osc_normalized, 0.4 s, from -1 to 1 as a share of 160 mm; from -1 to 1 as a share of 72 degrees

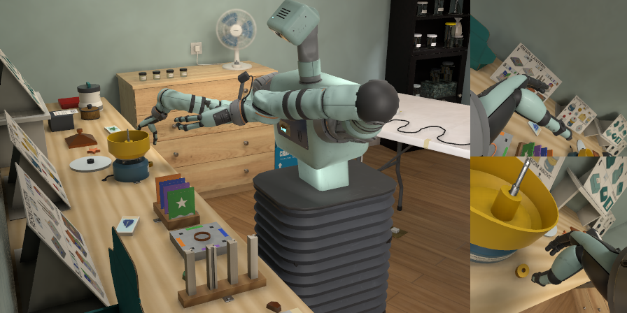R 371 -668 102, 2 1 -100, 76 -64 1, 50, tips 13 8 105, 18 70 105, 3 71 105. L 432 82 413, 28 -96 -5, -90 -28 33, 81, tips 13 10 103, 18 -89 104, 3 -89 105. Base. Camera 873 1372 783, -37 -86 -34, -92 40 -2

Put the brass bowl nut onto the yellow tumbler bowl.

[0.000, 0.002, -0.174, -0.002, 0.005, 0.011, -0.23, 0.000, 0.000, 0.000, 0.000, 0.000, 0.000, 0.000, 0.000, 0.000, 0.000, 0.000, 0.000, 0.000, 0.000, 0.000, -1.00, 0.000, 0.000, 0.000, 0.000, 0.000, 0.000, 0.000, 0.000, 0.000, 0.000, 0.000, 0.000]
